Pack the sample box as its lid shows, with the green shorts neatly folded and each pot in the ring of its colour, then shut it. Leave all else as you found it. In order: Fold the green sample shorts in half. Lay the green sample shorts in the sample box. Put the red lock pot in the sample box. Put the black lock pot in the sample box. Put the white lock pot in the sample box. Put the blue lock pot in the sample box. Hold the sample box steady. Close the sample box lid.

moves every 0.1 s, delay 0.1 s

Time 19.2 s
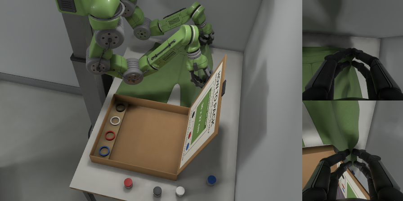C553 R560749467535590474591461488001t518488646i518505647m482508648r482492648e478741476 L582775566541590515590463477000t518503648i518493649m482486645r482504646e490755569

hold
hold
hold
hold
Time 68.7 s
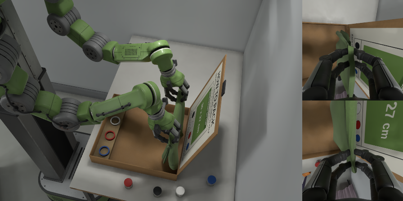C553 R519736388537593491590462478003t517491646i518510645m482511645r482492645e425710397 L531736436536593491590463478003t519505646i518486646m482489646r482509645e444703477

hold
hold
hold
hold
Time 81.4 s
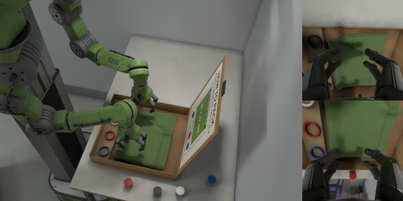C553 R479774400507600499599493486058t518463647i518537647m482537646r482463647e398719396 L492774451507600498597493476059t519538647i518463646m482463647r482537647e424717496

R498499493500492500500 L498493508
R498499492500491501500 L498493509
R498499491499490501500 L498492510
R498499491499489500500 L498491511500501499500
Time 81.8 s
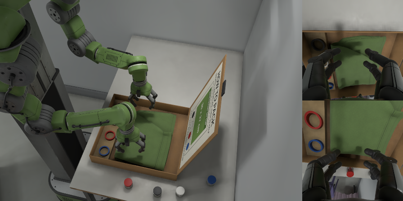C553 R479774397506600500600494499058t518463647i518537647m482537646r482463647e398719397 L491771454508600498597492475059t519538647i518463646m482463647r482537647e422716498

R497498490499488500500 L498491513
R497498488499487501500 L498491515
R497499487499486501500 L498490516501501499500
R498499487499485500500 L498490517
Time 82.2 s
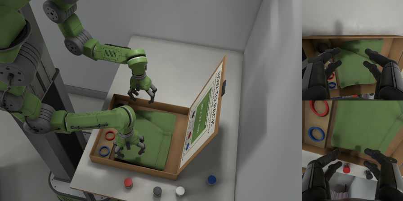C553 R478773392505600500598495517058t518463647i518537647m482537646r482463647e398718397 L491767460509600497596491474059t519538647i518463646m482463647r482537647e419715499

R498499486499484500500 L498490518500501499500
R497499485499483501500 L498491520500501499500
R497499485498483501500 L499491520500501499500
R497500485498482501500 L500491521501502499500
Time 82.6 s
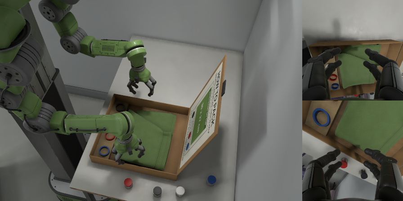C553 R477773387505600500593495537058t518463647i518537647m482537646r482463647e398717398 L490763467510599497596490473059t519538647i518463646m482463647r482537647e414713499

R498500486499482501500 L500492522501503499500
R498500486499482501500 L500493521501503499500
R498502485499482501500 L500493521501502499500
R498503486500483501500 L500493521501502499500
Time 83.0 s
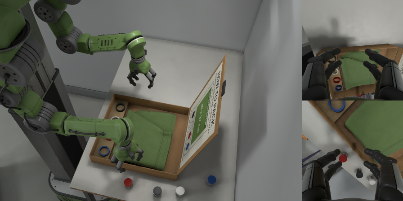C553 R476773380504600499577498564058t518463647i518537647m482537646r482463647e399717399 L491759477512599497594488469059t519538647i518463646m482463647r482537647e410711498

R498504487500484501500 L500494521500503499500
R499500500500500500500 L499500500500500500500
R500498506
hold
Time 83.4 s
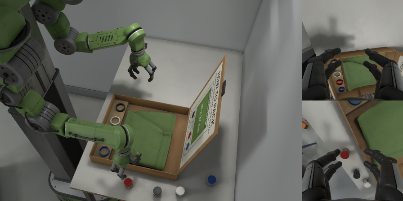C553 R475774376503600500566498575058t518463647i518537647m482537646r482463647e400716399 L491757483512599497593487467059t519538647i518463646m482463647r482537647e408710496

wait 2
L500499500
hold
Re500499500 Le501505500
hold
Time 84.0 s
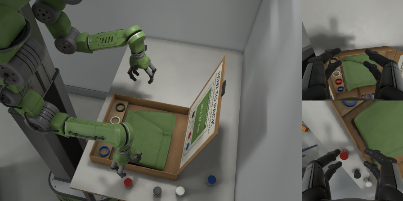C553 R475774377503600500568498573058t518463647i518537647m482537646r482463647e400717399 L491758482512599497594488467059t519538647i518463646m482463647r482537647e409710496

R499500500500499500500e500499500 L501500501e503508499
R499500499500498500500e500498500 L504499502e506508498
R499501497500497500500e500498500 L507499503e508506497
R500502496500496500500 L508499504
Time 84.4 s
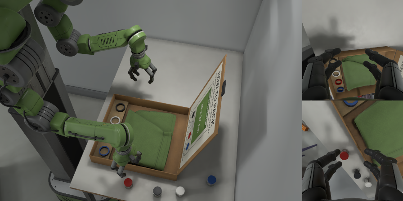C553 R475774376503600500567498574058t518463647i518537647m482537646r482463647e400716399 L492757482512599497594487467059t519538647i518463646m482463647r482537647e410714496

R500503497500495500500 L510500505
R500502496500494500500 L512499505
R499503495500493501500 L514499506500501500500
R499503494500493501500 L516499508
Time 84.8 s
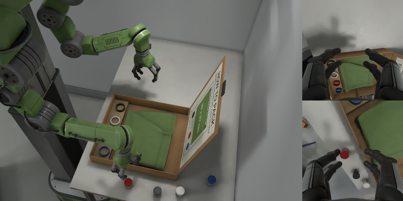C553 R475775375502600500561498579058t518463647i518537647m482537646r482463647e401716399 L496757484512599497594488467059t519538647i518463646m482463647r482537647e415715494

R500503493499492500500 L517499510
R500504493499491500500 L518498511
R499504493500490500500 L518499511
R499504492500490500500 L518499512
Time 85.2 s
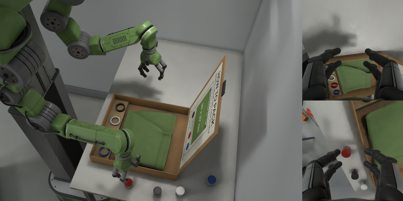C553 R475777372502600500552499585058t518463647i518537647m482537646r482463647e402716398 L503757487512599497593488466059t519538647i518463646m482463647r482537647e423715493

R499504492499491500500 L517499512
R499504493499492501500 L516499512
R499503494500492501500 L514499512
R499502495500493500500 L512499511
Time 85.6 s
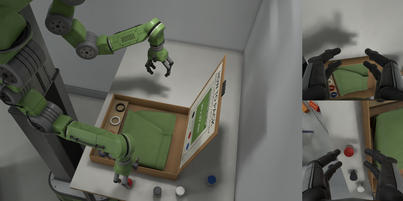C553 R475779368501600500538500593058t518463647i518537647m482537646r482463647e403716398 L512757493512599497593488466059t519538647i518463646m482463647r482537647e431715493

R499502496500494500500 L510499509
R499502496500495500500 L508499508
R499502496500495500500 L507499508
R498502497500496500500 L506500506
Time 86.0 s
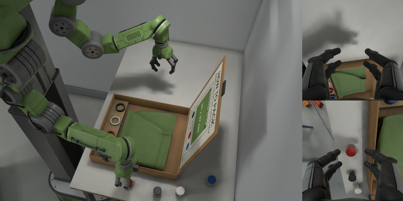C553 R475780366500600500529500596058t518463647i518537647m482537646r482463647e405716398 L517757497512599497593488466059t519538647i518463646m482463647r482537647e436715493

R499501498499497500500 L503500504
R499500499 L501499502
R499499500500500500500
hold
